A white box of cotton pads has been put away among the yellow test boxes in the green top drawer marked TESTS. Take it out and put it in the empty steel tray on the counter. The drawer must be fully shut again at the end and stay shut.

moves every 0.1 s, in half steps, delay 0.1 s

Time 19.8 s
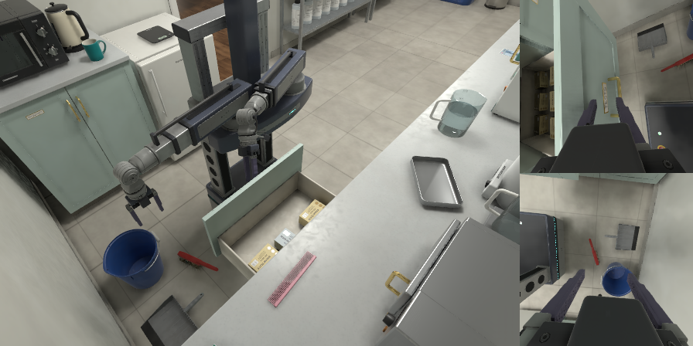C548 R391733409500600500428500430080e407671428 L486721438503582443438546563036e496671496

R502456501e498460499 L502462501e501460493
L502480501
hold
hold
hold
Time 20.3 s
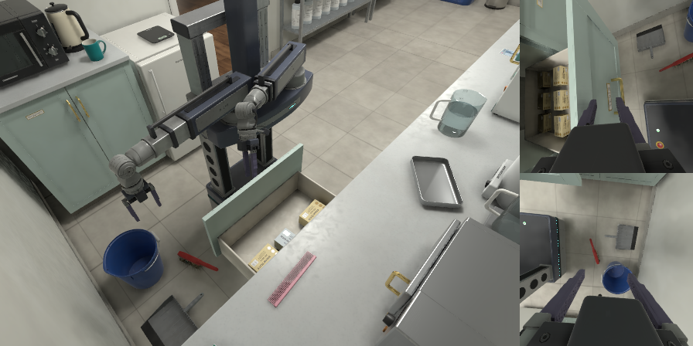C548 R390726409500600500428500430080e407663428 L486716438503583445438545564036e496663495

hold
L493494492496500505500
L483488483493500512500
L463480470488500521500
L450474460483498530500
L444466455481496533500
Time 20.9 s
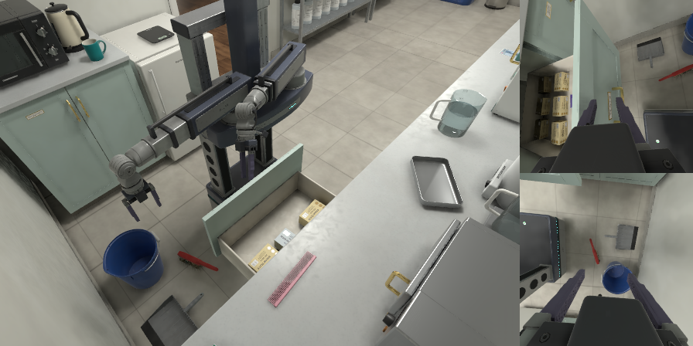C548 R390726409500600500428500430080e407663428 L481713434495580440433542561036e496663494

L447460454479494535500
L456456456479492535500
L468456456481490536500
L484458459485488534500
L499460460486484533500
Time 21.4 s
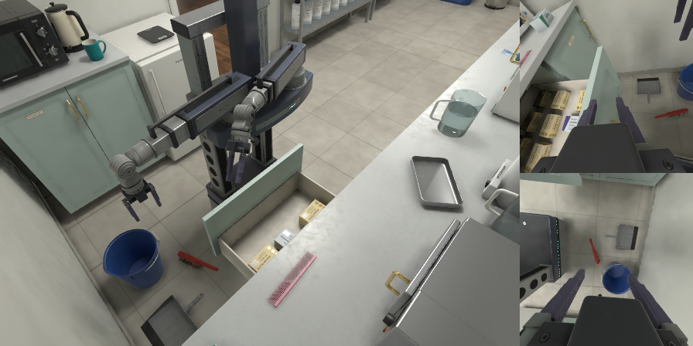C548 R390726409500600500428500430080e407663428 L469704423479565427419529550036e495663491

L515462463489480532500
L527468463492476532500
L536476462496476533500
L541484462502474532500
L546494460506474531500
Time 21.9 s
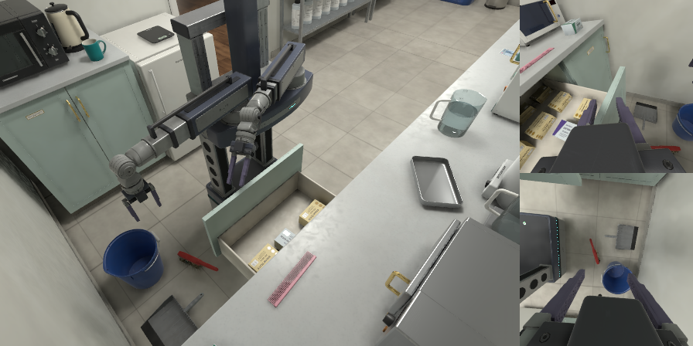C548 R390726409500600500428500430080e407663428 L474697414476554419406508533036e498663488

L547502458510474529500
L548512457514474524500
L548518459517474524540
L547526461521472522540
L543530466523474519540
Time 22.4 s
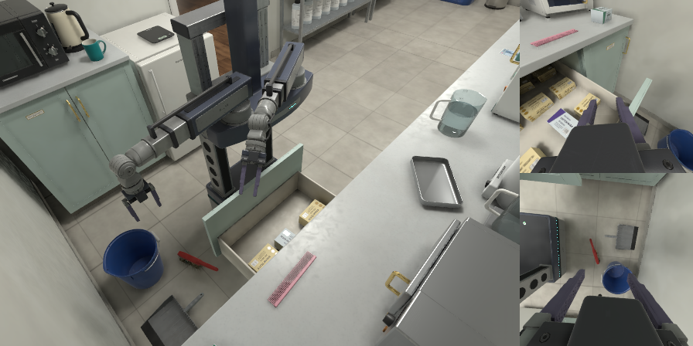C548 R390726409500600500428500430080e407663428 L485700403482558421402483510036e504663478

L542536470526474516540
L539538477529476515540
L535542482531476512535
L533542488531476510500
L533542491532478508500
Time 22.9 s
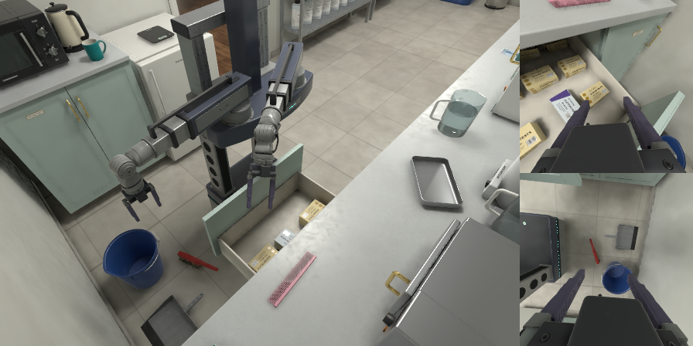C548 R391726409500600500428500430080e407663428 L494710397489573433406471484068e507663464

L533540494533478506500
L534538496535478505500
L535534498533478504500
L539532496535478505500
L541528494535478505500
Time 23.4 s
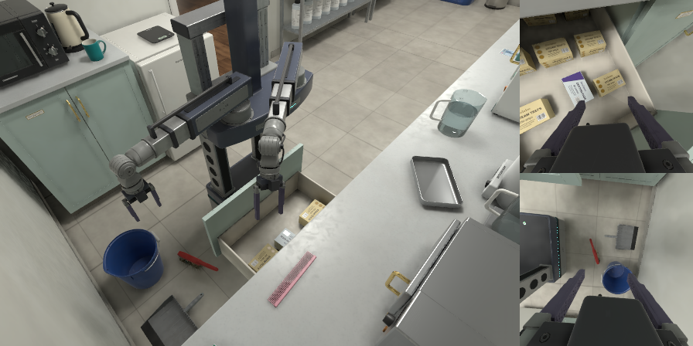C548 R391726409500600500428500430080e407663428 L502719395496589454412475459080e510663450

L545524492534478502500
L546520491533476501500
L547516489533476501500
L544512490533476504500
L540508491532478502500
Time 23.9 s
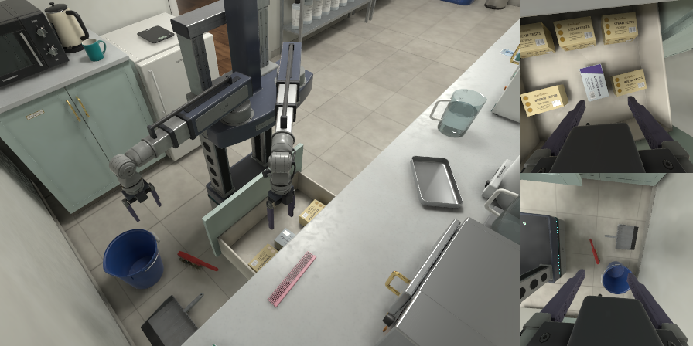C548 R391726409500600500428500430080e407663428 L513725393501598481423488437080e515663432

L533504494527480501500
L523500498520486501500
L514498499513490503500
hold
hold
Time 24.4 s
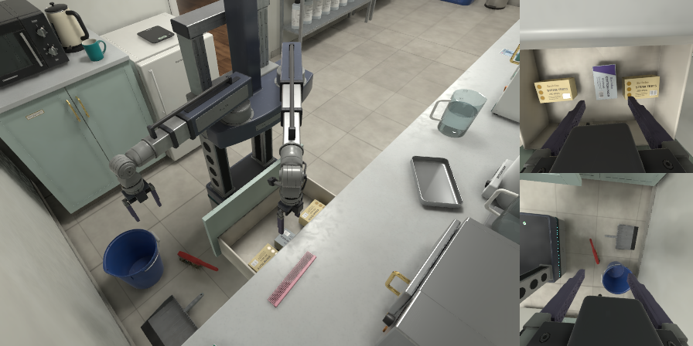C548 R391726409500600500428500430080e407663428 L519726392500600499433499426080e521663418

hold
L502498501
R502504501e498506499 L502504501e498506496
R502516501e498520499 L502518501e498520496
R502534501e498536499 L500534500e498536496
R501548498e498546499 L500550500e498546496
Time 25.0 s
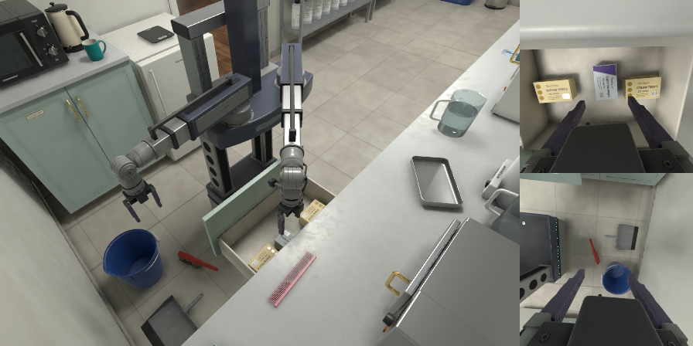C548 R391729409500600500428500430080e407665428 L519728392500600499433499426080e521665417

R501560498e498550499 L502560501e498550496
R502558501e498550499 L502560501e500550497
R502558501e499548502 L502560501e498548496
R502560501e498548499 L503560500e498548496
R500560500e498548499 L503560500e498548496
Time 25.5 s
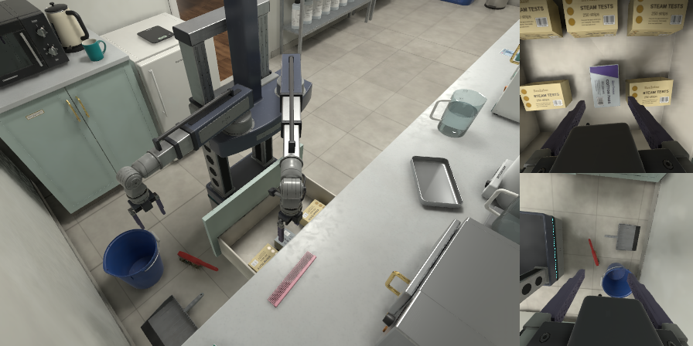C548 R391741409500600500428500430080e407677428 L519741392500600499433499426080e521677417

R502558501e498548499 L502558501e498548496
R502558501e498548499 L502558501e498548496
R502558501e498548499 L500558500e498548496
R502552501e498548499 L500554500e498548496
R502540501e498544499 L500542500e498544496
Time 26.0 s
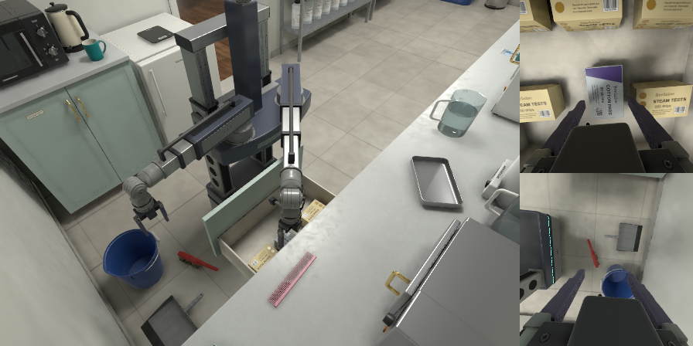C548 R391754409500600500428500430080e407689428 L519753392500600499433499426080e521689417

R502524501e498528499 L502526501e500528497
hold
hold
hold
hold
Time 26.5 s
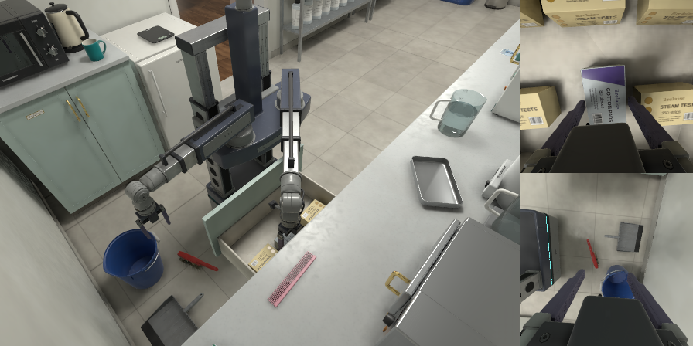C548 R391758409500600500428500430080e407695428 L519758392500600499433499426080e521695417

L502498501501500498460
L502498501501500498460
L500498500500500500460
hold
L502498501500500500460
L502498501500500500490
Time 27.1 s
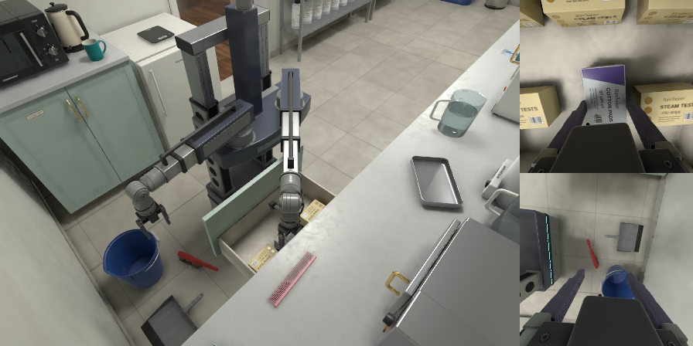C548 R391758409500600500428500430080e407695428 L519758392500600499433500426069e521695417

L502498501500500500490
L502498501500500500490
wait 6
R501492498 L503492500
R501484498e498486499 L503484500e500486497
R502474501e498476499 L502474501e500476497
R502466501e497468500 L502466501e501468498
R502458501e497460500 L500458500e501460498
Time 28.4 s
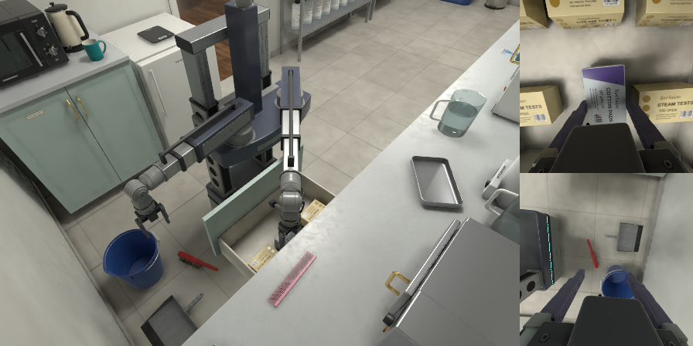C548 R391755409500600500428500430080e407693428 L519755392500600500433500426068e521693417

R500450500e498456499 L500450500e500456497
R502442501e498452499 L500442500e500452497
R502436501e498450499 L502436501e501450498
R502432501e498452499 L502434501e501452498
R500436500e498452499 L502436501e501452498
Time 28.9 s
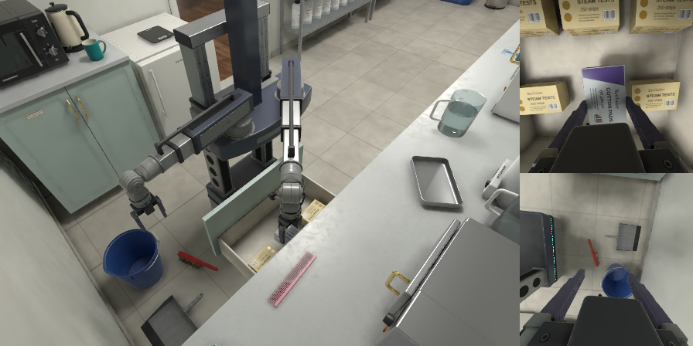C548 R391744409500600500428500430080e407682428 L519743392500600500433500426068e521682417

R500434500e498452499 L502434501e501452498
R502436501e498452499 L502436501e500452497
R502434501e500452500 L502434501e500452497
R502434501e498452499 L500434500e500452497
R502432501e498450499 L500434500e500450497
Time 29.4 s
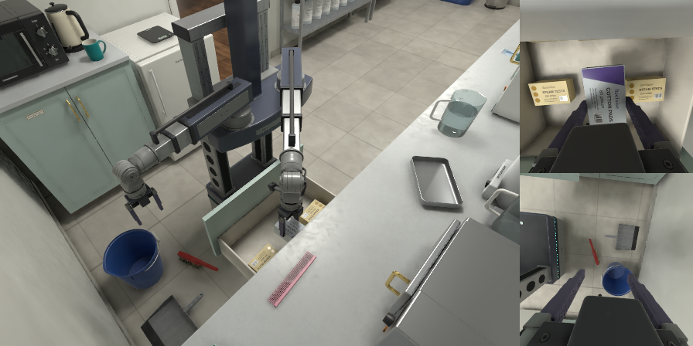C548 R391731409500600500428500430080e407669428 L519731392500600500433500426068e521669417

R502434501e498452499 L500434500e500452497
R502434501e498452499 L502434501e501452498
R502436501e498452499 L502436501e501452498
R502436501e498452499 L502436501e501452498
R503436500e498452499 L503436500e501452498
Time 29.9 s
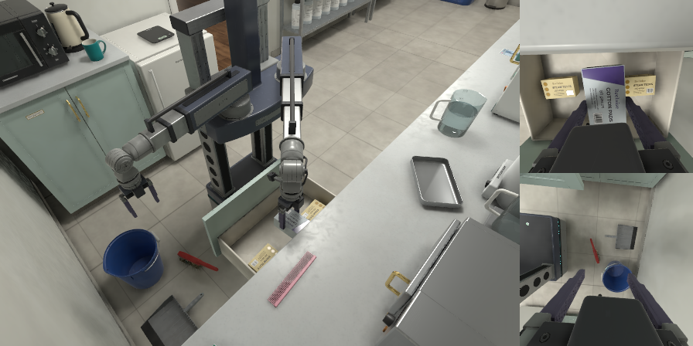C548 R391719409500600500428500430080e407657428 L519718392500600500433500426068e521657417

R503436500e498450499 L503436500e501450498
R502436501e498452499 L502436501e501452498
R500434500e497452500 L502434501e500452500
R500436500e498452499 L502436501e501452498
R502434501e498452499 L502434501e500452497
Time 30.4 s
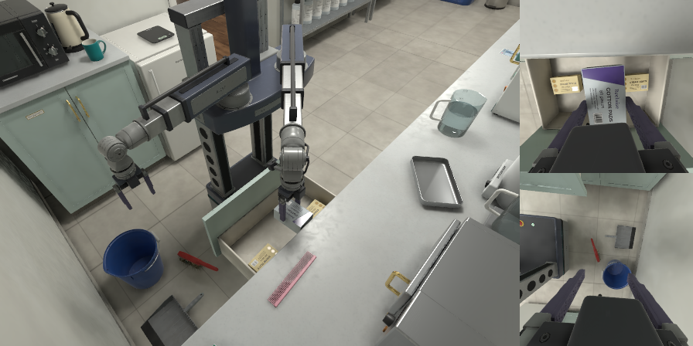C548 R390706409500600500428500430080e407644428 L519706392500600500433500426068e521644417

R502436501e500452500 L502436501e501452498
R502434501e498452499 L502434501e500452497
R502436501e498452499 L502436501e500452497
R502436501e498452499 L502436501e500452497
R502436501e498452499 L502436501e500452497
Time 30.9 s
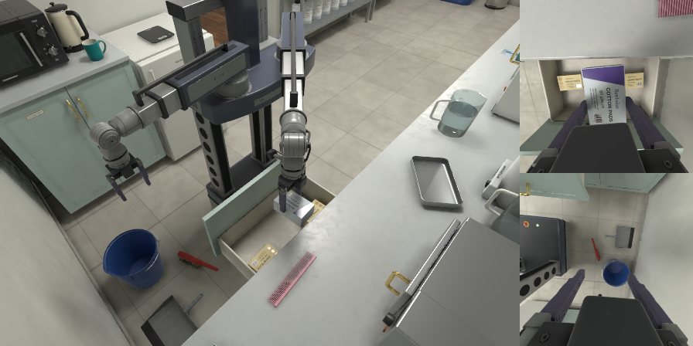C548 R391694409500600500428500430080e407632428 L519693392500600500433500426068e521632417

R502436501e498452499 L502436501e500452497
R502440501e498452499 L500442500e500452497
R502448501e498452499 L500448500e500452497
R502458501e498462499 L502458501e500462497
R503470500e498474499 L502472501e501474498
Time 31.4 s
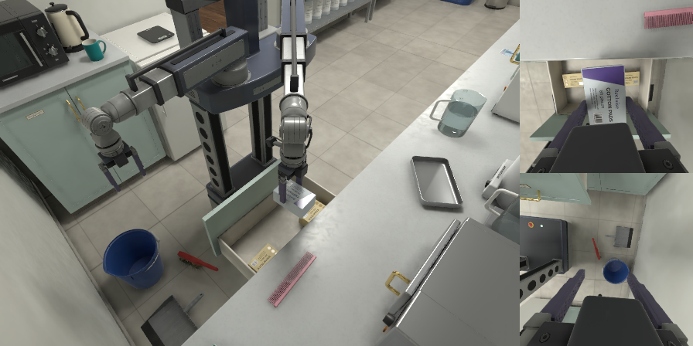C548 R390681409500600500428500430080e407620428 L519681392500600500433500426068e521620417

R503484500e498488499 L502484501e501488498
hold
hold
hold
L520498504500504500500
L543498507500510500500
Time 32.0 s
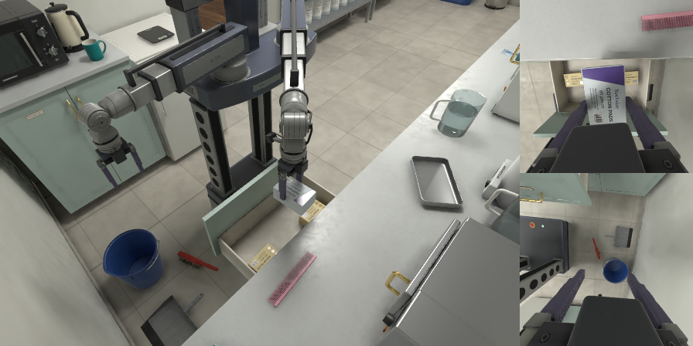C548 R391679409500600500428500430080e407616428 L519679392500600500433500426068e521616417

L577498513500518500500
L600498519500522500500
L613498522500526500500
L616498522500528500500
L617498520500528500500
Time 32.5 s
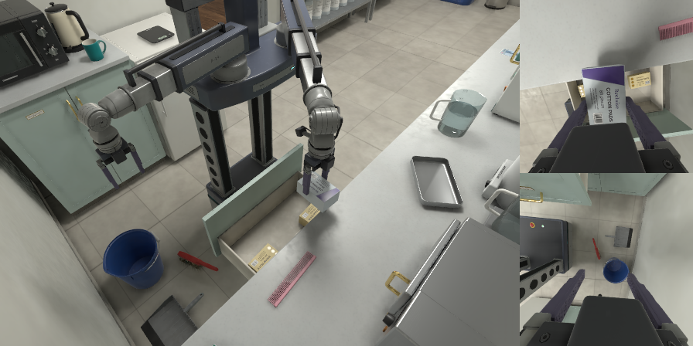C548 R391679409500600500428500430080e407616428 L540679395500600500421500439068e537616420

L619498522501528498500
R502498501 L619498522501528498500
L619498522500528500500
L619498522500526500500
L617498520500526500500
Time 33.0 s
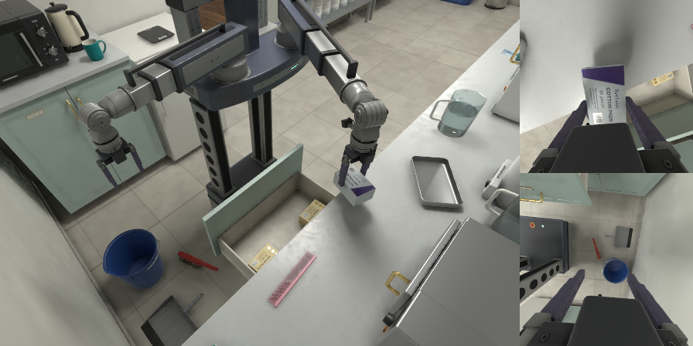C548 R391679409500600500428500430080e407616428 L566679400500600500410500457068e561616424

L616498522501528498500
L619498522500528497500
L619498522498528499500
L617498520500528500500
L619498522500528500500
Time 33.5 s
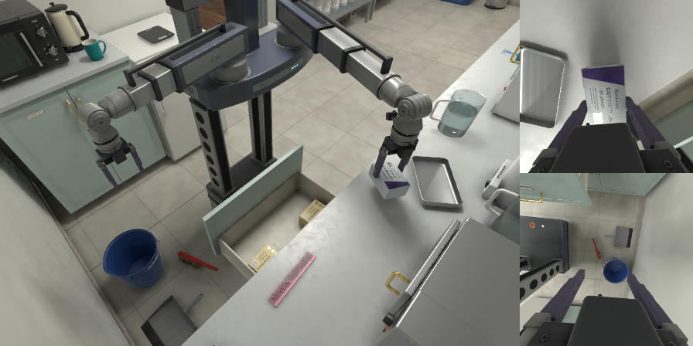C548 R391679409500600500428500430080e407616428 L597679405500600500402500482068e586616428

L616498522500526500500
L618498523500526500500
L615498521501528498500
L612498521501526498500
L599498518498524499500
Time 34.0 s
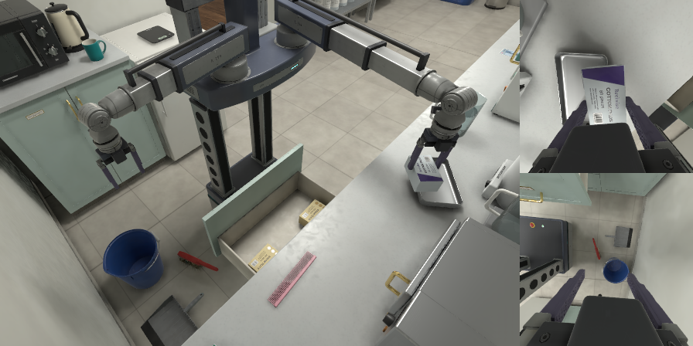C548 R391679409500600500428500430080e407616428 L626679410500600501400500506068e611616431

L576498515498518499500
L546498509500512500500
L522498505
hold
hold
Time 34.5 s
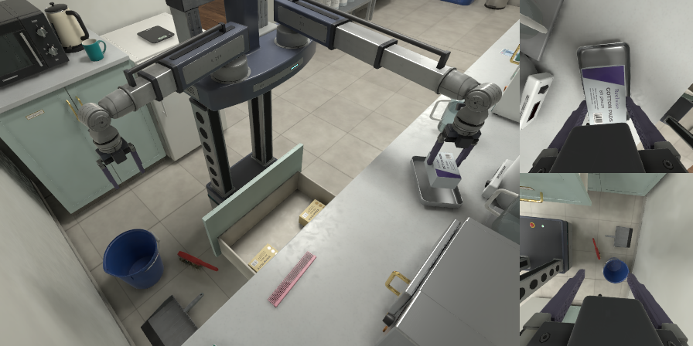C548 R391679409500600500428500430080e407616428 L640679412500600501401500517068e626616432

hold
R502508501e499512502 L502508501e499512502
R502524501e499528502 L502526501e499528502
R502542501e497542500 L502542501e499542502
R500546500e497548500 L500546500e499548502
R499538502e497540500 L500538500e499540502
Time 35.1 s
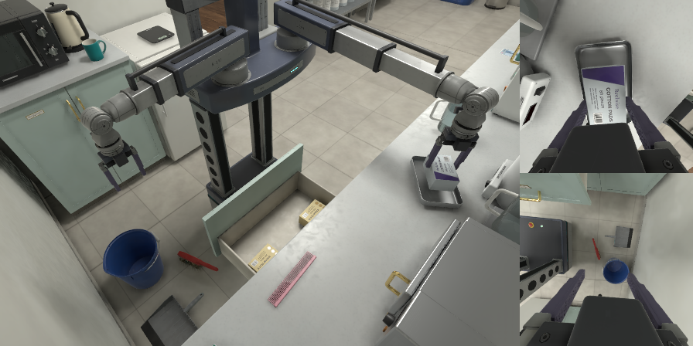C548 R391683409500600500428500430080e407620428 L640683412500600501401500517068e626620432

R500520503e499522502 L502520501e499522502
hold
hold
hold
hold
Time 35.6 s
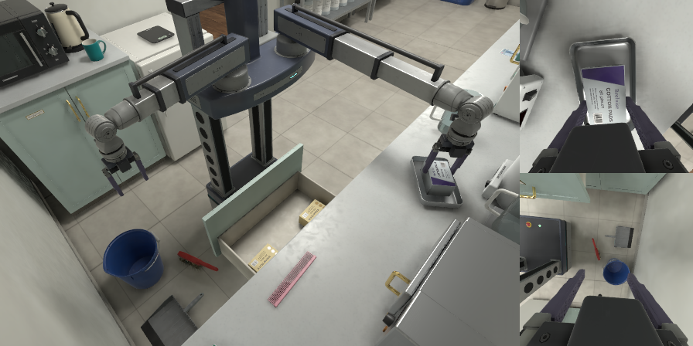C548 R390688409500600500428500431080e407626428 L640688412500600501401500517068e626626432

L502500501500500500512
hold
hold
hold
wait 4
R500494500 L502496501
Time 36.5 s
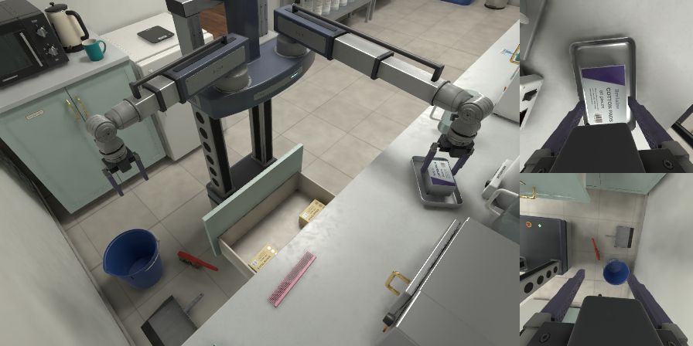C548 R391688409500600500428500430080e407626428 L640688412500600501401500517080e626626432

R500484500e498486499 L502484501e499486502
R502468501e498470499 L502468501e499470502
R502458501e500460500 L500458503e499460502
R502460501e500462500 L500460503e499462502
R502474501e498476499 L502474501e499476502
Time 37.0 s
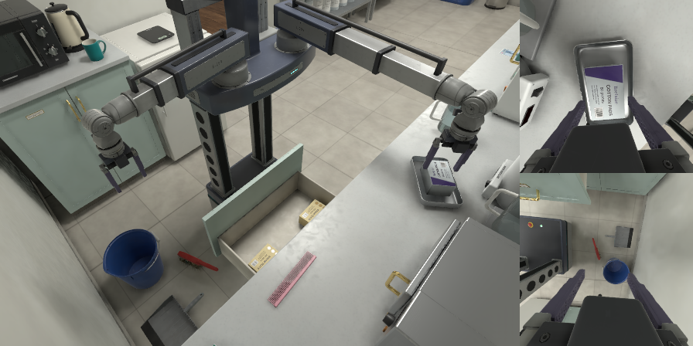C548 R391683409500600500428500430080e407621428 L640682412500600501401500517080e626621432

hold
hold
hold
hold
L489498501497502495460
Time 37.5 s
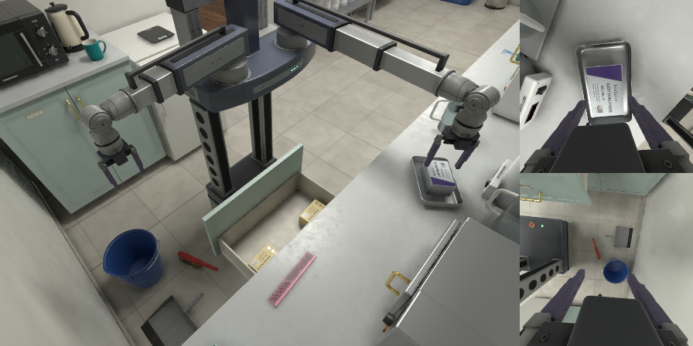C548 R391681409500600500428500430080e407618428 L640680412500600501401500517080e626618432

L476498501495502491460
L451496504490506487460
L434496506487508484460
L410494509485510483460
L399492511486512486460
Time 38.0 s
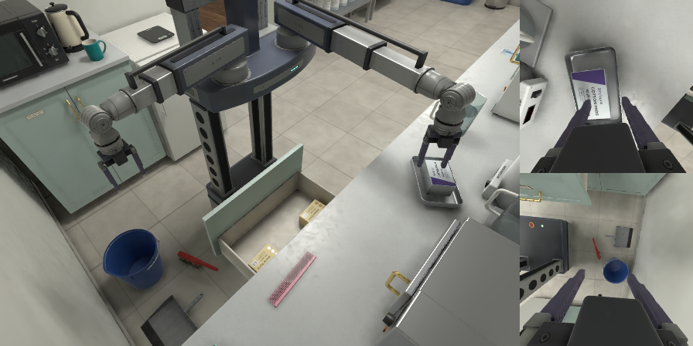C548 R391681409500600500428500430080e407618428 L629680412509599493403511520053e613618437

L395492513486512491460
L389494513487514497460
L391494514488514498500
L388494515490514500500
L389494516490514500500
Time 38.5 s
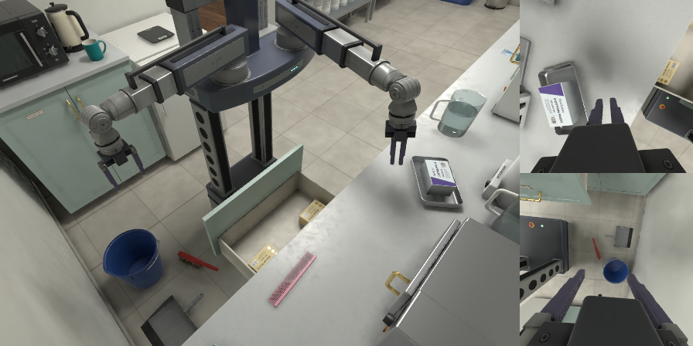C548 R391681409500600500428500430080e407618428 L602679416514597481406519529008e586618449

L389494516490514500500
L389492516488514498500
L388492517488514498500
L388492517488516498500
L389490516490516500500
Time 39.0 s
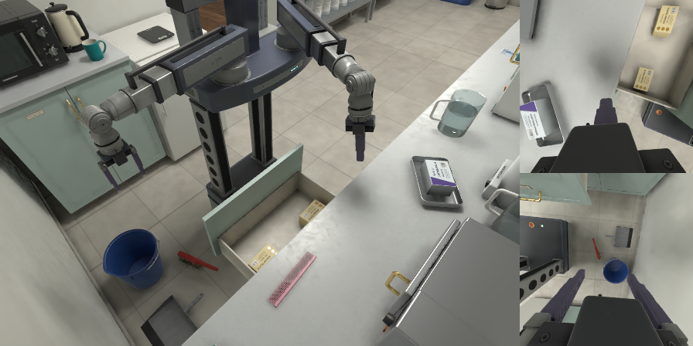C548 R391681409500600500428500430080e407618428 L574677420513595471411524538000e562618461

L388490517490516500500
L391490517488516498500
L388490517488516498500
L388488517490516500500
L388488517490516500500
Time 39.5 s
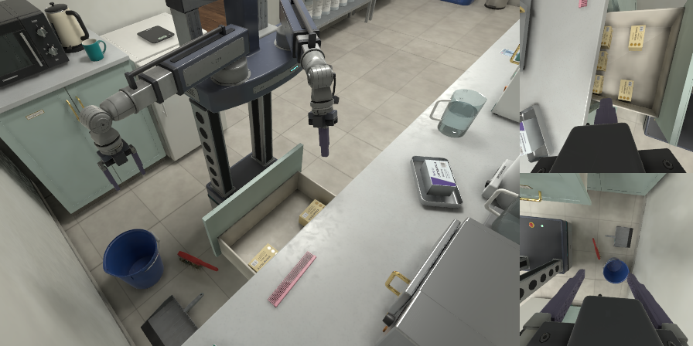C548 R391681409500600500428500430080e407618428 L546675424510591461417530548000e541618472

L388488517490518500500
L391488517488518498500
L390486519488518498500
L388486520488518498500
L390486519490516500500
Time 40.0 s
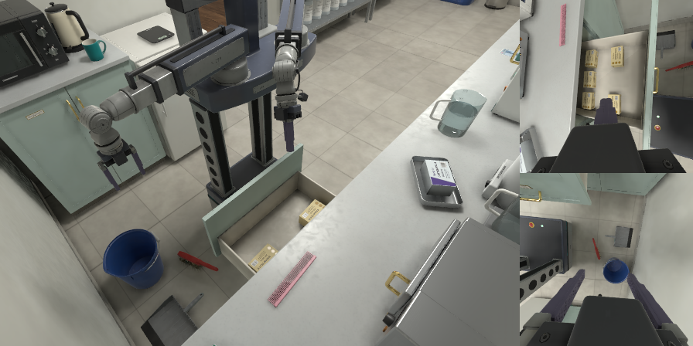C548 R391681409500600500428500430080e407618428 L518672428506587451426536556000e521618483

L388486517490518500500
L391486517490518500500
L397486519490516500500
L409486517490514500500
L433490513493512499500
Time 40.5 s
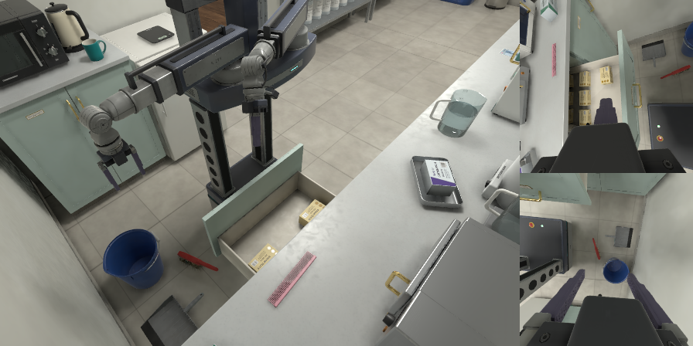C548 R390681409500600500428500430080e407618428 L491670433500582443434543562000e503618491

L458492507
L482496503499504502500
hold
hold
hold
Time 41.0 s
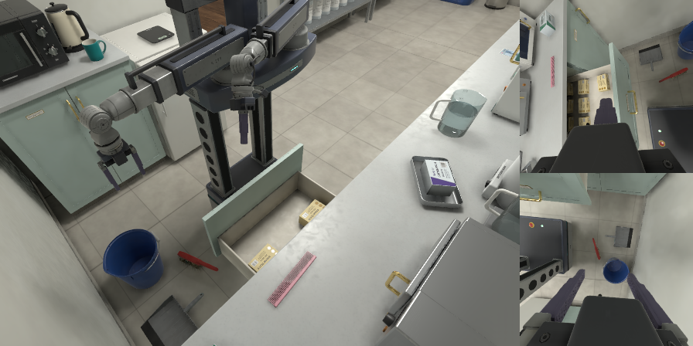C548 R391681409500600500428500430080e407618428 L483669434497581441438545564000e497618494

hold
hold
hold
L504498498
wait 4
R503502500 L502504501
R503514500e498516499 L502514501e500516500
